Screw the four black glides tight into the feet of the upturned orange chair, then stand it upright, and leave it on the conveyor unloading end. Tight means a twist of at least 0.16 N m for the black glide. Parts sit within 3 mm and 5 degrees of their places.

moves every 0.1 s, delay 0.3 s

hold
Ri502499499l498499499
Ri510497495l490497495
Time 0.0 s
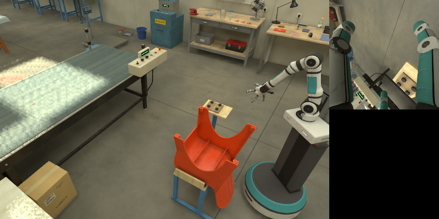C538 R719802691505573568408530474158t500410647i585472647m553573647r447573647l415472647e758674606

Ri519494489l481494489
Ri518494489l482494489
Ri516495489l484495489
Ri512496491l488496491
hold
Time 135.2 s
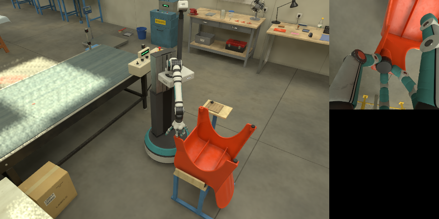C538 R527834589500600500515500401028t500478646i594470643m513518647r487518646l408470644e523718676

R500498502500552500500
R500499502500552500500
R501499502500552500500
R501498502500552500500
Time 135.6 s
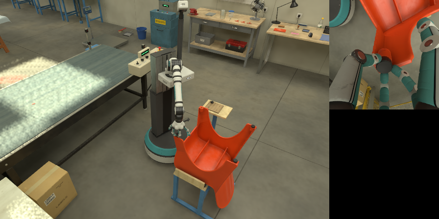C538 R527834589500600500442500419028t500478646i590471644m513518647r488518646l410471645e523718676

R500499502500552500500
R500499502499553500500
R500498502499553500500
R500499501500552500500
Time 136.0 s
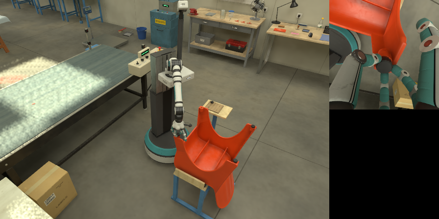C538 R527834589500600501401500483028t500478646i590471645m513518647r488518646l410471645e523719676

R500499501500552500500
R500498501500552500500
R500499501500552500500i499500501r505489495l501500500
R500499501500552500500
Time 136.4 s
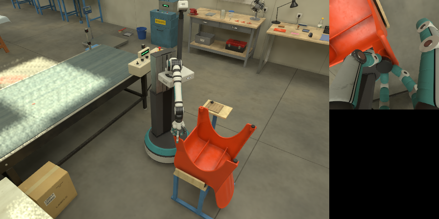C538 R527834589500600500418500558028t500478646i590471645m513518647r488518646l410471645e523718676

R500498502500539500500
R500499502500518500500
hold
hold
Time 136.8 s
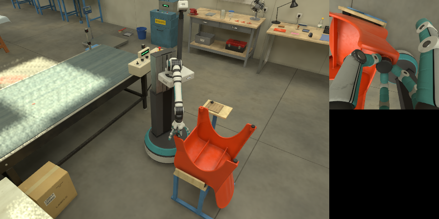C538 R527834589500600500475500597028t500478647i589471645m513518647r488518647l411471645e523718676

R500499501500498500500t500510496m495492496r504493496
R500499501500496500500t500503499m498498499r501498499
R500498501500490500500t500499500m501500500r500501500
R500498501500482500500m501500500
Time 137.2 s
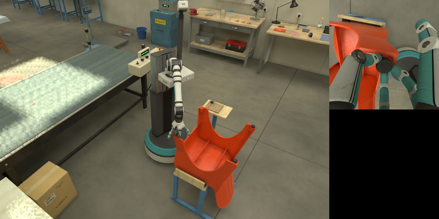C538 R527834589500600500478500598028t500478647i589471646m513518647r487518647l411471645e523718676

R500498501500467500500m501500500r500501500
R500498501499454500500t500499499m501500499
R500498502499449500500t500497499m502503499r498503499
R500497502500448500500t500494499i509497495m504505499r497505499l491497495
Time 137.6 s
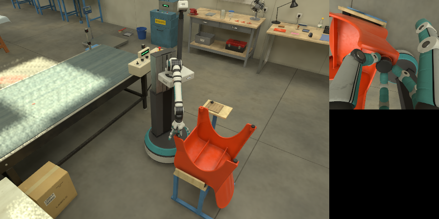C538 R527834589500600500451500587032t500476647i589471646m514519647r486519647l411471645e523718676

R500498501500448500500t500496500i513496492m503504500r497504500l484495491
R500499501500448500500i517494489l484495490
R500499501500448500500i513496491l486496490
R500499501500448500500i511497492l491497492
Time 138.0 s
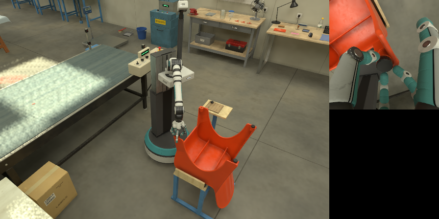C538 R528834589500600500404500528041t500471646i596469642m517523646r484523646l403468641e523718676

R500499501500448500500i507498494l493498495
R500499501500448500500
R500499501500447500500
R500499502500447500500
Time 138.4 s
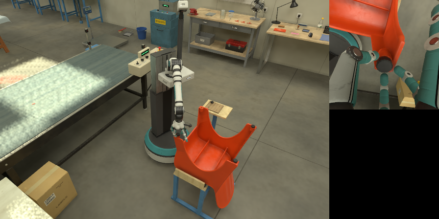C538 R528834589500600500408500461043t500471646i610465632m517524647r483524647l390464632e523718676

R500499502500448500500
R500499501500448500500
R500499501500448500500
R500499501500448500500
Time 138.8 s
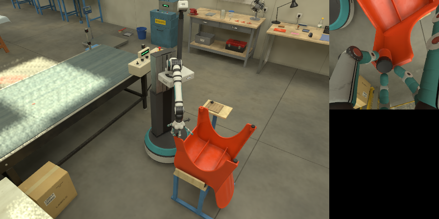C538 R528834589500600500471500404043t500471646i612464630m517524647r483524647l388464630e523718676

R500498501500448500500l500500499
R499498501500448500500
R499499501500448500500
R500499501500448500500l499500500
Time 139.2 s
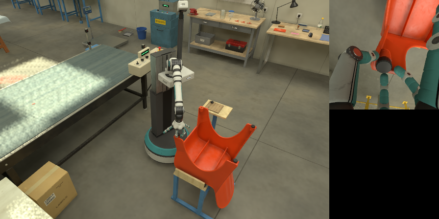C538 R528834589500600500547500412043t500471646i612464630m517524647r483524647l388464630e523718676

R500500502500448500500l499499500
R500500502500448500500
R500499501500448500500
R500499501500448500500
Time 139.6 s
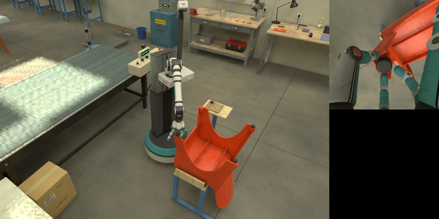C538 R527834589500600500596500471043t500471646i612464630m517524647r483524647l386463628e523718676

R500500501499448500500
R500500501499448500500
R500499501500448500500
R500499501500448500500
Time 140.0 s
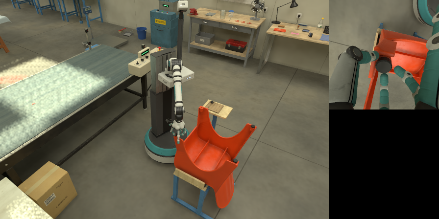C538 R527834589500600500589500546043t500471646i612464630m517524647r483524647l387463629e523718676

R500499501500448500500
R500499502500461500500
R500499502500482500500
hold
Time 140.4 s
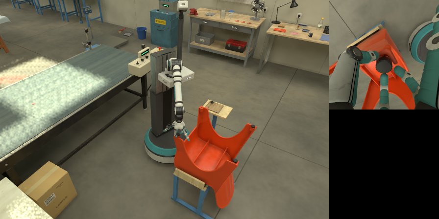C538 R527834589500600500530500595043t500471646i612464630m517524647r483524647l387463629e523718676

hold
R500498501t500501500m499498500r501498500
Rt500504500m497496500r503496500
R500498501500501500500t500504500r503496500
R500499501500502500500t500504500m497496500r503496500
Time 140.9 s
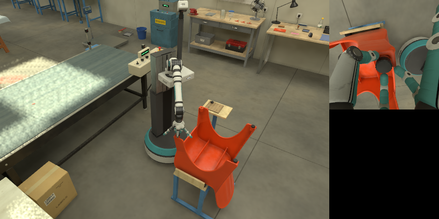C538 R528834589500600500515500599042t500471646i612464630m517524647r483523647l387463629e523718676

R500499501500502500500t500504500m497496500r503496500
R500499501499504500500t500504500m497496500r503496500
R499499501499510500500t500499500m498498500r500499500
R499499501500518500500t500504498i499500501m497496498r503496498l501501501
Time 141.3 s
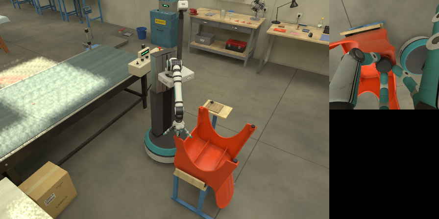C538 R528834589500600500517500599032t500475647i612464630m514519647r486519647l387463629e523718676

R500499501500533500500t500510495i496501504m494493495r505492495l504502504
R500499501500546500500t500513493i494502505m493491493r507489493l507502506
R500499501500551500500t500512494i493502506m493492494l506502505
R500498501500552500500i494502505r505489494l506502505
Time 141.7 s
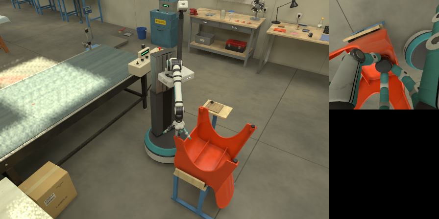C538 R527834589500600500545500590029t500477646i611464630m513517647r488519647l388464630e523718676

R500498501500552500500i494502505l506502505
R500498501500552500500i494502505l506502505
R500498501500552500500
R500498501500552500500
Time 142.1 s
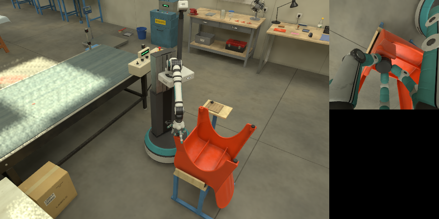C538 R528834589500600500591500542028t500477646i605466636m513517646r488518646l395466636e523718676

R499498501500552500500
R499498501500552500500
R499498501500552500500
R499498501500552500500
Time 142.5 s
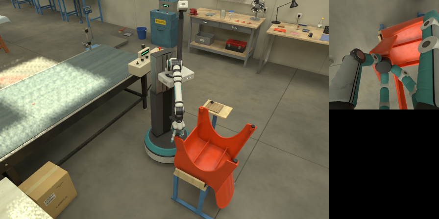C538 R528834589500600500594500467028t500477646i600468640m513517646r488518646l400468640e523718676

R499498502500553500500m492493495r505488494
R499498502500553500500
R499498502500552500500
R499498502500552500500
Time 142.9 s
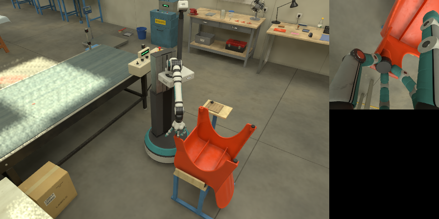C538 R528834589500600500544500410028t500477646i600468640m513517646r488518646l400468640e523719676

R500498502500552500500
R500498502500552500500
R500498502500552500500
R500498502500552500500
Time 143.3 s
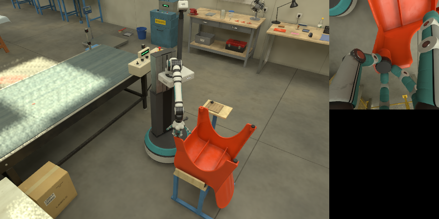C538 R528834588500600500458500409028t500477646i600468640m513517646r488518646l400468640e523718676

R500498502500552500500
R500498502500552500500r504487494
R500498502500552500500
R500498502500552500500
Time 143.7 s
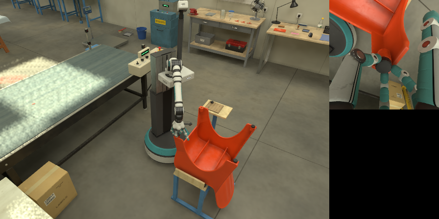C538 R527834588500600500410500456028t500477646i600468640m513517646r488518646l400468640e523719676

R500498502500553500500
R501498502500553500500
R501498502500552500500
R501498502500552500500
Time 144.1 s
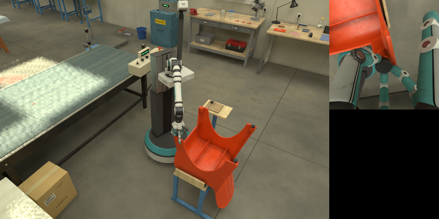C538 R527835589500600500409500541028t500477646i600468640m512517646r487518647l400468640e523719676

R501498502500552500500
R501498502500538500500
R501498501500518501500
hold
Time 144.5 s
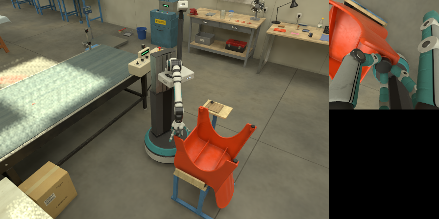C538 R527835589500600500464500593028t500477646i600468640m512518646r487518647l400468640e523719676

Rt500509496m495494497r505489494
Rt500510495m494494496r505488494
R501498501499498500500t500505498m497497498r502494497
Rt500500499m500500499r500499500
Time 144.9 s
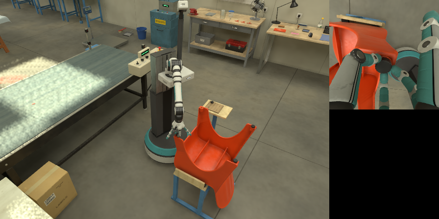C538 R527835589500600500479500598028t500477646i600468640m512518646r487518647l400468640e523719676

R501498501500493500500t500499500m501500500r500501500
R501498501500485500500m501500500
R500498501500472499500t500499500m500500499r499501500
R500498502500459499500t500499500m501501500
R500498501500451500500t500496500m502502499r498503500
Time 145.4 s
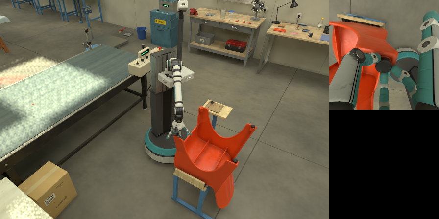C538 R527834589500600500472500596032t500476646i600468640m513519646r486519647l400468640e523718676

R500498501500448500500t500497500
R500498501500447500500t500499500
R499499502500448500500i505498496m501502500r498502499l495498496
R500499502500448500500t500499501i507498495m501501501r499501500l494498495
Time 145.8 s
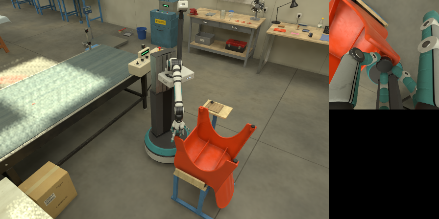C538 R528834589500600500421500561036t500473646i600468640m515521646r485521647l400468640e523718676

R500499501500448500500i510497492m501501501r499501500l494498495
R500499501500448500500l492498493
R500499501500448500500i506498495m501500500l492498493
R500499501500448500500i504499496l494498495
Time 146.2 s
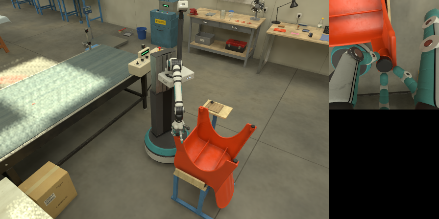C538 R528834589500600500401500488040t500472647i605466636m516523646r483523647l396466637e523718676

R500498501500448500500
R500499502500448500500i503499497l499499499
R500499502500448500500
R500499501500447500500
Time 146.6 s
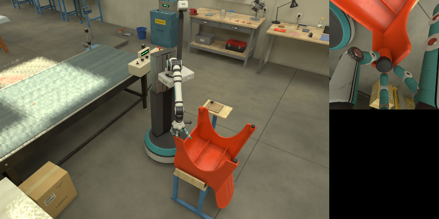C538 R527834589500600500438500421041t500471647i610464632m517523646r483523647l388464630e523718676

R500499501500447500500l499500499
R499499501500448500500l498500498
R499499501500448500500
R500498501500448500500l497499497
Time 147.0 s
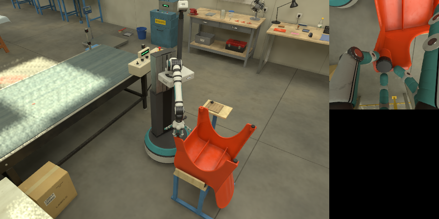C538 R528834589500600500512500401041t500471647i611464631m517523646r483523647l389464631e523718676

R500499502500448500500
R500499501500448500500
R500500501500448500500
R500500501500448500500
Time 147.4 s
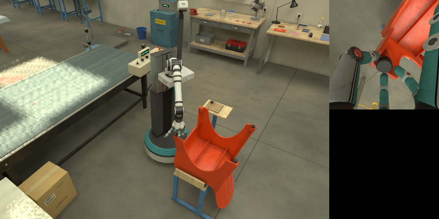C538 R527834589500600500578500438041t500471647i612464630m517523646r483523647l389464631e523718676

R500499501500448500500
R500499501500448500500
R500499502500448500500
R500500502500448500500
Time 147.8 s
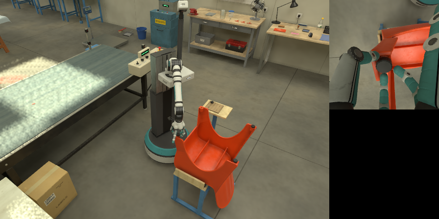C538 R527834589500600500599500511041t500471647i612464630m517523646r483523647l388464630e523719676

R500499501499448500500
R500499501499448500500
R500498501500454500500
R500499501500473500500
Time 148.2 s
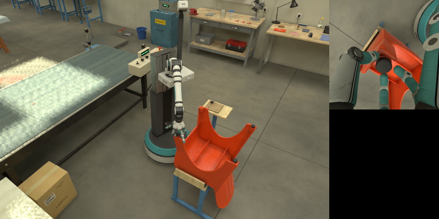C538 R527835589500600500563500578041t500471647i612464630m517523646r483523647l388464630e523719676

hold
hold
Rt500501500i501499499r501499500l499500499
R500499502500501500500t500505500m498497500r503496500
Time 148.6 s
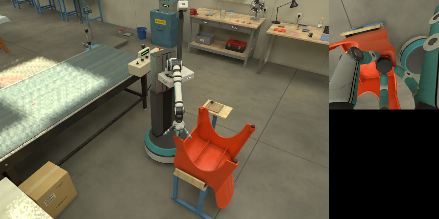C538 R527834589500600500514500599041t500471647i612464630m517523646r483523647l388464630e523718676

Rt500506500m497496500
R500499502500502500500t500506500i501500499r503496500
Rt500501500m497496500r503496500
R500499502500504500500t500500499m497496500r503496500
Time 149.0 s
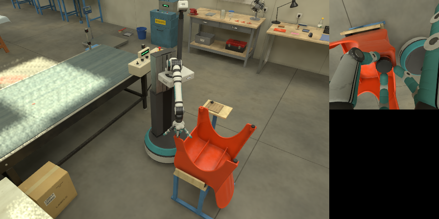C538 R527834589500600500515500599037t500474647i612463630m516522647r484521647l389464631e523718676

R500499502500510500500m497496500r501499500
R500499501500518500500t500507498m498499499r502497498
R500499500500533500500t500512495i499500501m496496496r504494496l501500501
R500499501500546500500t500513495i496501504m495495496r505492496l504501504
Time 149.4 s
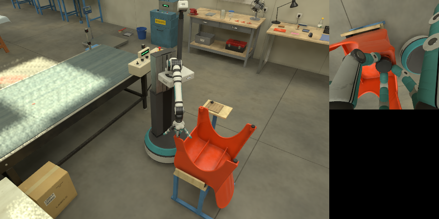C538 R528834589500600500523500597030t500475647i611464631m514517647r487518648l389464631e523718676

R500499501500551500500i493502506m494494496r505491495l507502506
R500499502500552500500t500513494i493503506m493493495r505489494l507502506
R500499502500552500500t500514493i494502505m493491494r506488493l506502505
R500499501500552500500i495502504m493491495
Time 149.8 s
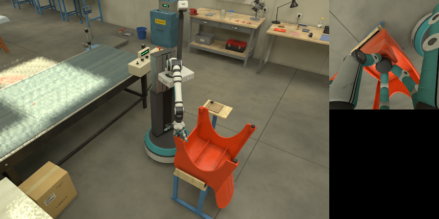C538 R527835589500600500568500573029t500478647i609464633m514518646r488519647l392465633e523719676

R500499501500552500500l503501502
R500499501500552500500
R500499502500552500500
R500499502500552500500
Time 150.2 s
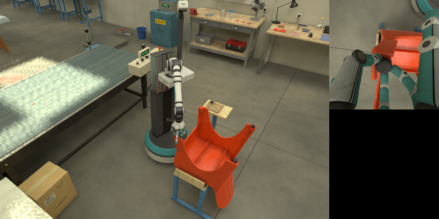C538 R527835589500600500600500495028t500478647i601467639m513518646r487518647l399467639e523719676

R500499501500552500500
R500499501500552500500
R499499502500553500500
R499499502500553500500
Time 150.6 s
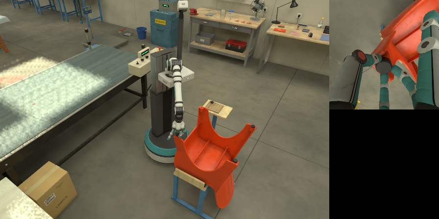C538 R528835589500600500568500426028t500478647i600468640m513518646r487519647l403468642e523719676

R499499502500552500500
R500499502500552500500
R500499502500552500500
R500499502500552500500
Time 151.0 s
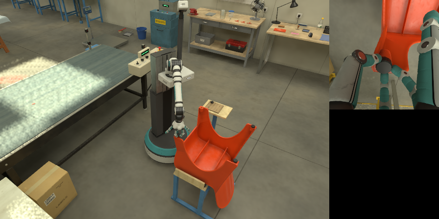C538 R528835589500600500496500400028t500478647i600468640m513518646r487519647l403468642e523719676

R500499502500552500500
R500499502500552500500
R500499502500552500500t500512494i499500500m492491494r505487494l498499498
R500499502500552500500
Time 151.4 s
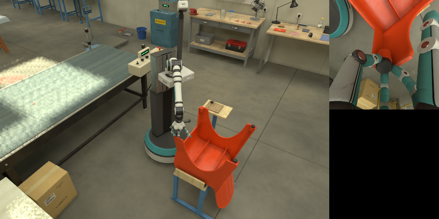C538 R527835589500600500427500432028t500478647i600468640m513518646r487519647l403468642e523719676

R500499502500553500500
R500499502500553500500i496501502
R500499502500552500500i494502503
R500499502500552500500
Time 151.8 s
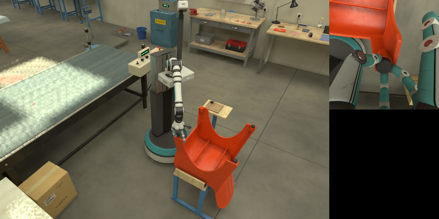C538 R527835589500600500400500503028t500478647i599468640m513518646r487518647l405469643e523719676

R500499502500552500500t500513494i495502503
R500499502500552500500i495502502
R500499502500552500500
R501499502500539500500
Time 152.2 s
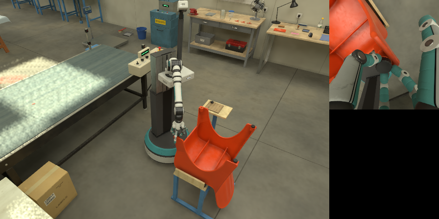C538 R527835589500600500431500572028t500478647i593470643m513518646r487518647l406469643e523719676

R501499502500518501500
hold
R501499502500500500500
hold
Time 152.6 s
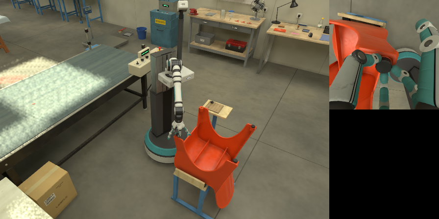C538 R527835589500600500479500598028t500478647i589471645m513518646r487518647l406469643e523719676

Rt500513494m493492495
R500499502500499500500t500506498m497496498r503494498l498499499
R500499502500498500500t500499500m500500501r500500501l499500500
R501499501500492500500m500501500r500501500
R501499501500485500500m500501499r500501499
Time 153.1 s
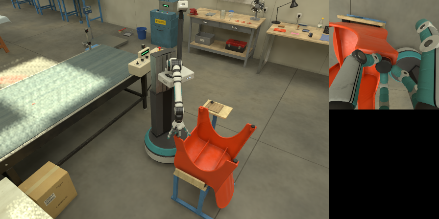C538 R527835589500600500479500598028t500478647i589471645m513518646r487518647l406469643e523718676

R500498501500473500500t500500499m501501499r499501499
R500498501500459500500t500499500i503499499r499501500l497499498
R500497501500450500500t500495499i507498497m504504500r497504500l494498496
R500498501500448500500i515495492m504504500l487496491
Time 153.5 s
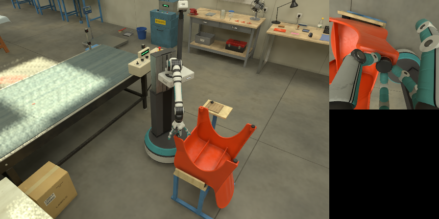C538 R528835589500600500463500593032t500476647i589471645m513520646r486519647l407469644e523718676

R500498501500448500500i515495490l490497493
R499499502500448500500t500499500i512496491m501501500l488496491
R499498501500448500500i510497492l494498495
R500498501500448500500l494498494
